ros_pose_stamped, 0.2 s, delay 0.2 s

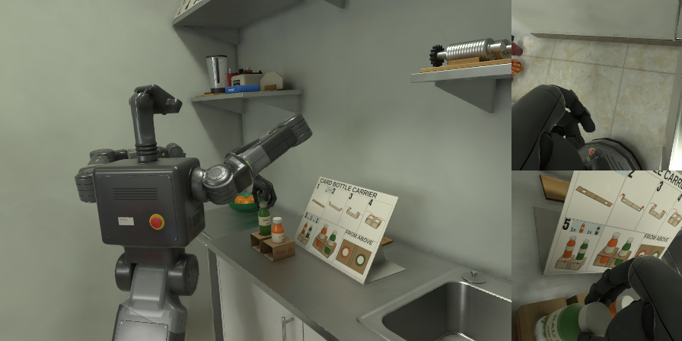R 364 -276 1093, -3 2 -100, -1 -100 -2, 27, tips 15 24 124, 24 65 125, 7 67 125, -10 42 56, -22 42 51. L 515 173 1083, 0 -43 -90, 0 -90 43, 18, tips 17 -24 106, 17 -70 108, 6 -44 74, -10 -40 66, -22 -39 60. Base. Camera -983 -575 1507, 95 23 -19, 22 -97 -6
right_pose: {position: {x: 0.3640, y: -0.2763, z: 1.0935}, orientation: {x: -1.000, y: 0.003, z: 0.013, w: 0.012}}
right_gripper: {position: 0.0270}
right_thumb: {thumb_x: 0.0153, thumb_y: 0.0243, thumb_z: 0.1241}
right_index: {index_x: 0.0242, index_y: 0.0654, index_z: 0.1254}
right_middle: {middle_x: 0.0066, middle_y: 0.0671, middle_z: 0.1247}
right_ring: {ring_x: -0.0101, ring_y: 0.0424, ring_z: 0.0561}
right_little: {little_x: -0.0221, little_y: 0.0416, little_z: 0.0508}
left_pose: {position: {x: 0.5148, y: 0.1729, z: 1.0830}, orientation: {x: 0.976, y: 0.001, z: -0.001, w: 0.218}}
left_gripper: {position: 0.0175}
left_thumb: {thumb_x: 0.0167, thumb_y: -0.0242, thumb_z: 0.1062}
left_index: {index_x: 0.0170, index_y: -0.0698, index_z: 0.1077}
left_middle: {middle_x: 0.0061, middle_y: -0.0437, middle_z: 0.0742}
left_ring: {ring_x: -0.0099, ring_y: -0.0404, ring_z: 0.0658}
left_little: {little_x: -0.0217, little_y: -0.0392, little_z: 0.0599}
base: {forward: 0.0000, left: 0.0000, turn_left: 0.000}

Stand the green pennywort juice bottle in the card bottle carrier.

right_pose: {position: {x: 0.3624, y: -0.2775, z: 1.0612}, orientation: {x: -1.000, y: 0.003, z: 0.012, w: 0.012}}
right_gripper: {position: 0.0122}
right_thumb: {thumb_x: 0.0177, thumb_y: 0.0470, thumb_z: 0.1171}
right_index: {index_x: 0.0220, index_y: 0.0528, index_z: 0.1215}
right_middle: {middle_x: 0.0062, middle_y: 0.0563, middle_z: 0.1207}
right_ring: {ring_x: -0.0106, ring_y: 0.0419, ring_z: 0.0567}
right_little: {little_x: -0.0215, little_y: 0.0418, little_z: 0.0514}
left_pose: {position: {x: 0.5146, y: 0.1726, z: 1.0831}, orientation: {x: 0.976, y: 0.001, z: -0.001, w: 0.218}}
left_gripper: {position: 0.0177}
left_thumb: {thumb_x: 0.0166, thumb_y: -0.0240, thumb_z: 0.1062}
left_index: {index_x: 0.0170, index_y: -0.0699, index_z: 0.1077}
left_middle: {middle_x: 0.0061, middle_y: -0.0432, middle_z: 0.0739}
left_little: {little_x: -0.0211, little_y: -0.0389, little_z: 0.0597}
